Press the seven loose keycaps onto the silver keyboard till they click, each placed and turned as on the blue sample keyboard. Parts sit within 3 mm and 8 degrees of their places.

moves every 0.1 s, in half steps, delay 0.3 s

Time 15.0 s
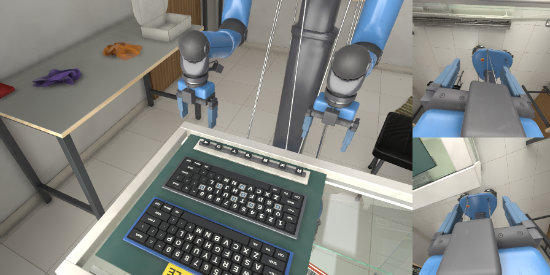C541 R491628418500600500417500556094e521589489 L578628392500600500417500556094e620595455

hold
R500494500 L500494500
R500480500e500482500 L500480500e500482500
R500466500e500464500 L500464500e500464500
R501460501e501458501 L500460500e501456501
R500468503e501464501 L501468501e501464501
R500482500e500480500 L501482501e501480501
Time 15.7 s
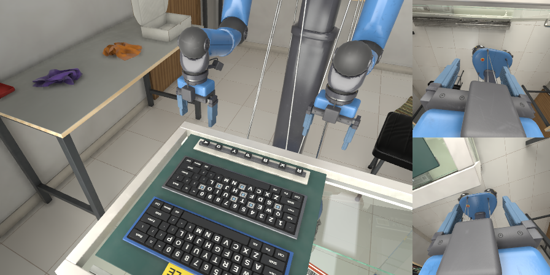C541 R491625417500600500417500556094e521587489 L578625392500600500417500556094e620594455

hold
hold
R500498500
hold
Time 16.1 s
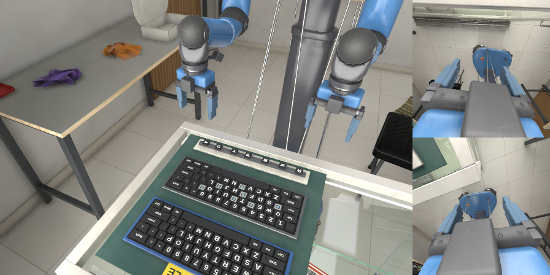C541 R491619418500600500417500556094e521580489 L578619392500600500417500556094e620586455

L500498500500500500483
R501500514 L492490482496498502500
R503500532 L481480459492494506460
R506500551 L469474427492488506460
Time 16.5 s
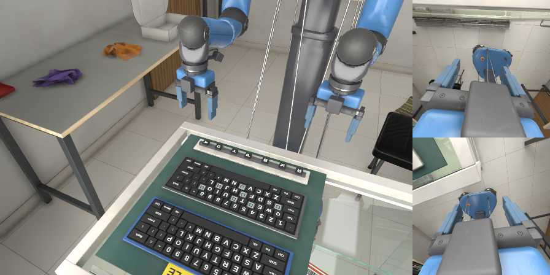C541 R491619418500600500417500556094e521580489 L578619392500600500417500556094e620586455

R505500566 L460474397497486503460
R507500570 L460470386500486500463
R508500569500500500500 L464464390500486500500
R504500552 L474464409499488501500
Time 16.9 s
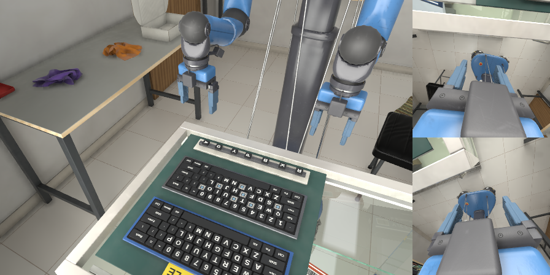C541 R492619426500600500417500556094e522582495 L573615380497600495414500551056e616585449

R499500534 L482470436499490501500
R498498517 L491482465
R499500507500500500500 L498492487
hold
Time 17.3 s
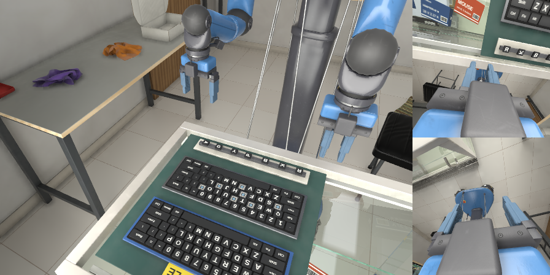C541 R492619439500600499417500556094e527585507 L566608358497600495409499542026e605578427

hold
R500498500
B503497500
B510489500
B518480500
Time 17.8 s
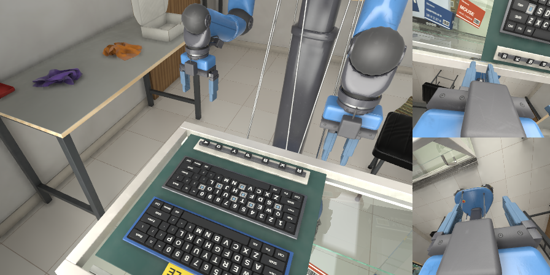C541 R492619441500600499417500556094e527585508 L566606355497600495409499541026e603576423

R490504499500500500500 B523473500
R487506499 B526470500
B527469500
B524473500
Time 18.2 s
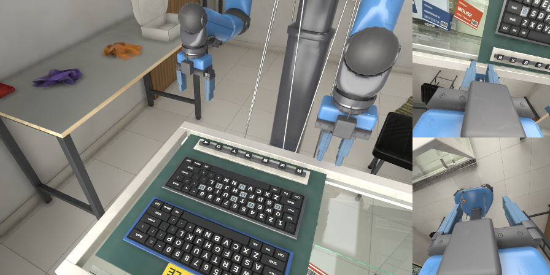C541 R487618440499600499417500556094e521585507 L561606354496600495409499541026e597576423

B518480500
B509490500
hold
hold
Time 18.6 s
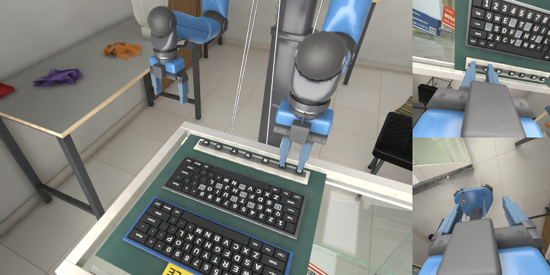C541 R467620438500600499417500556094e504585506 L541607352497600495409500541026e580576420

hold
hold
hold
hold
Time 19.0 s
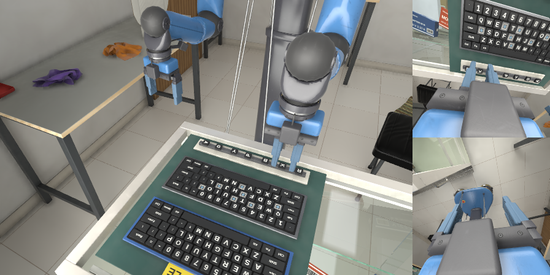C541 R465619437499600499417500556094e501585505 L539607351497600495409499541026e576576420

L497500500
hold
hold
hold
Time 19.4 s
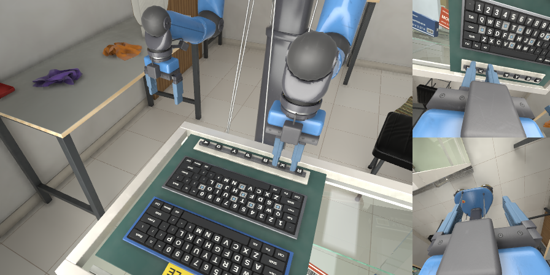C541 R465619437500600499417500556094e501585505 L538607351497600495409499541026e577576420

L522516506503500497500
L542532513507502495500
L546534514507502495500
L543528512505502497500
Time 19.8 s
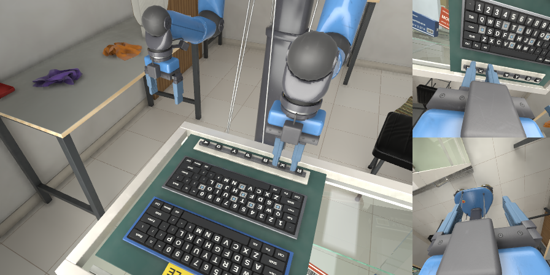C541 R466619437499600499417500556094e501585505 L539606351497600495409499541026e576576420

L526516507
L510506504
hold
hold
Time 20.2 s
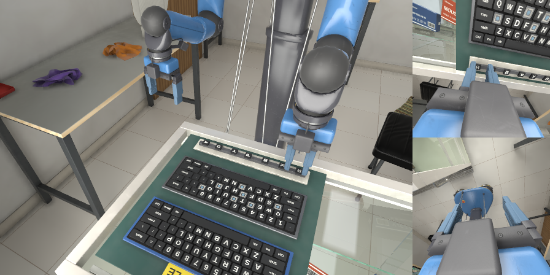C541 R465619437499600499417500556094e501585505 L548613354500600500409500542026e581579423

hold
hold
L500498500
L499498499
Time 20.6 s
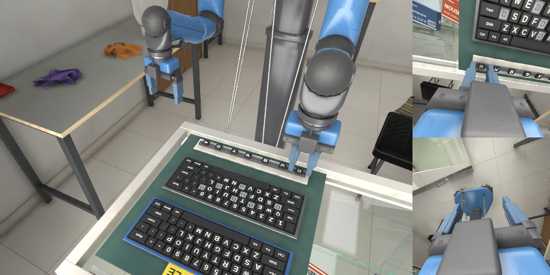C541 R465619437499600499417500556094e501585505 L549614355500600500409500542026e581579424

hold
hold
hold
L501510501
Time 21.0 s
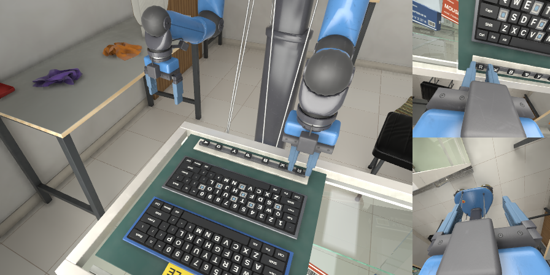C541 R465619437499600499417500556094e501585505 L549614354500600500409500542026e581579424

L501520501
L501516501
L500506500
L500504500
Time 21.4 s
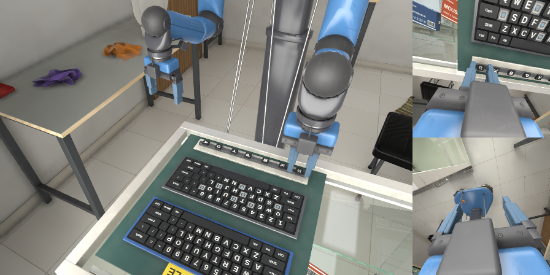C541 R465619437499600499417500556094e501585505 L549616354500600500409500542026e581579424

hold
L500504500500500500487
hold
hold
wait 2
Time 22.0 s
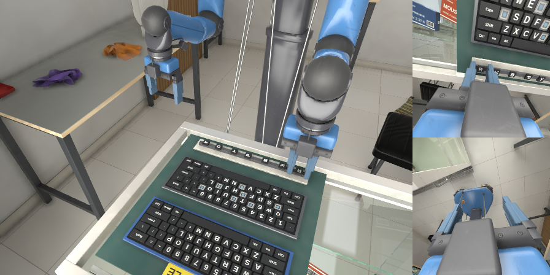C541 R465619437499600499417500556094e501585505 L549617354500600500409500542026e582579424

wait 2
L500496500
L496488499
L478480486
L456480471
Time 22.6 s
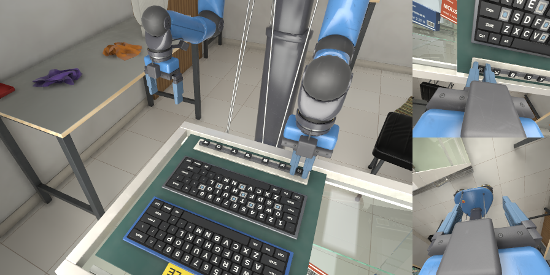C541 R465619437499600499417500556094e501585505 L549617354500600500409500542015e582579424

L432488456
L416496444
L412500440
L418504445
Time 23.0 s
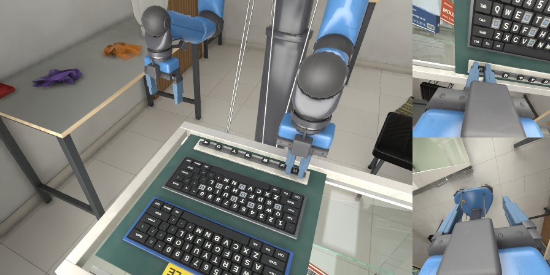C541 R465619437499600499417500556094e501585505 L544613351500600500409500542015e578577420

L435510456
L456516469
L478510486
L494502497
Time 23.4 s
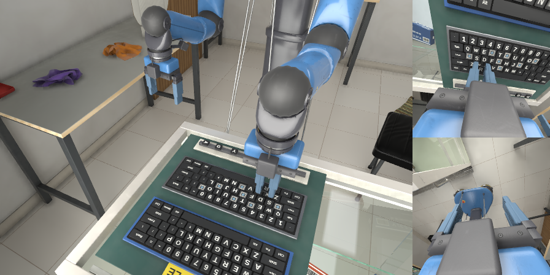C541 R465619437499600499417500556094e501585505 L526614338500600500409500542015e567565406

hold
hold
hold
hold
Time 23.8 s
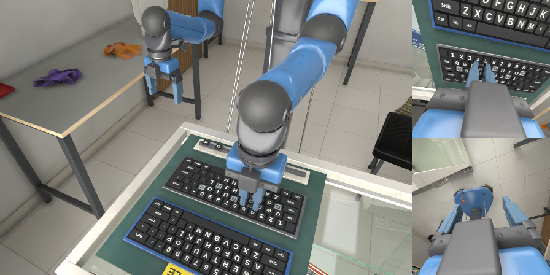C541 R465619437499600499417500556094e501585505 L520616334500600500409500542015e562560402

L499506499
L498512496
L500510497
L500506500500500500506
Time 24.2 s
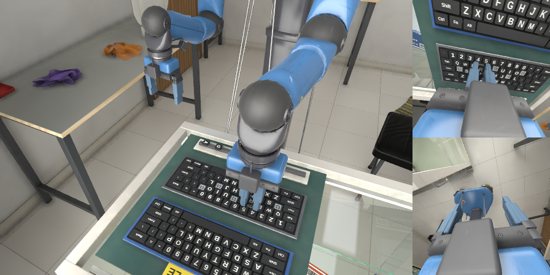C541 R465619437499600499417500556094e501585505 L520616334500600500409500542015e562560402

L500506500
hold
hold
hold
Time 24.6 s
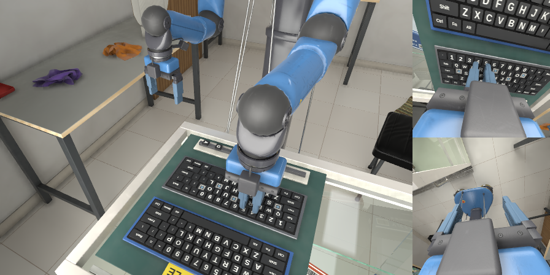C541 R465619437499600499417500556094e501585505 L520617333500600500409500542015e562559401

L501500501
L501496501500500500487
hold
L500496500
hold
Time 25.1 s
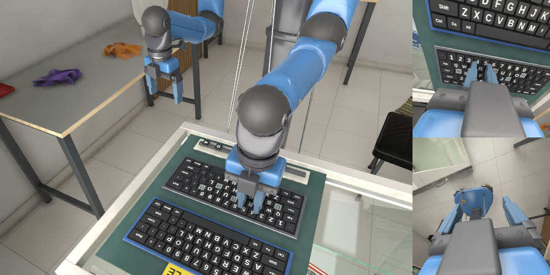C541 R465619437499600499417500556094e501585505 L520617334500600500409500542021e562559401

L500498500
hold
hold
L500506500
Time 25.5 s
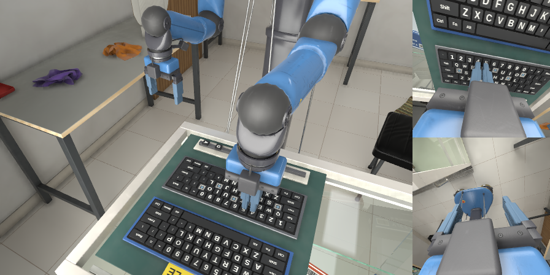C541 R465619437499600499417500556094e501585505 L520617334500600500409500542006e562559401

L500512500
L501516501
L501520501
L503522503
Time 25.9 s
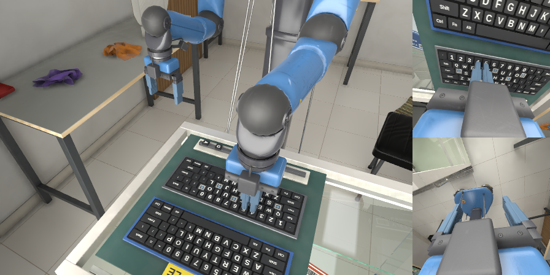C541 R465619437499600499417500556094e501585505 L520617333500600500409500542006e562559401

hold
hold
L502524504
L502528504
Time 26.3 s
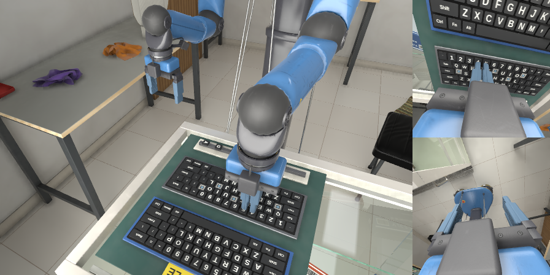C541 R465619438499600499417500556094e501585505 L520617333499600499409500542006e562559401

hold
hold
hold
L503532503
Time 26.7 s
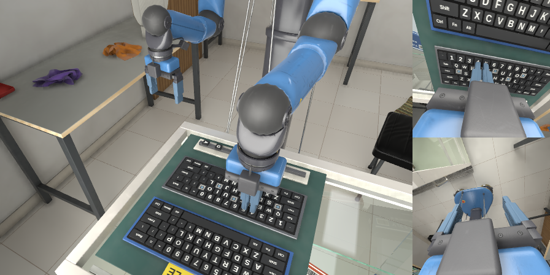C541 R466619438499600499417500556094e501585505 L520618333499600499409500542006e562559401

L503534503
L503536503
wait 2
L502526504
L503518505
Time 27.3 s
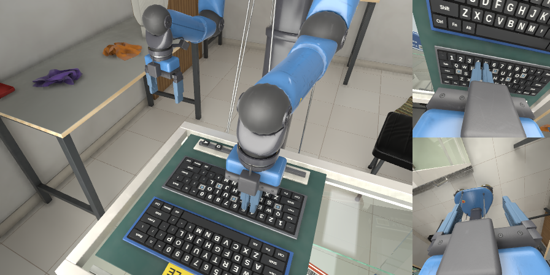C541 R466619438499600499417500556094e501585505 L520618333499600498409500542006e562559401

L505516507
L505514510
hold
hold
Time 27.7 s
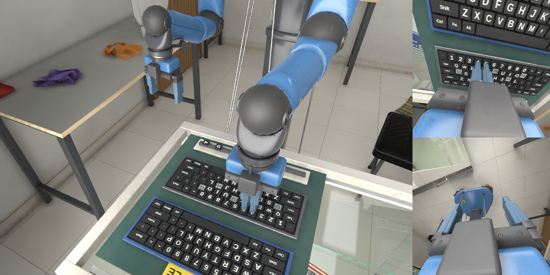C541 R465619438499600499417500556094e501585505 L520617333499600499409500542006e562559402

L503510508
L503506508
hold
L503504505
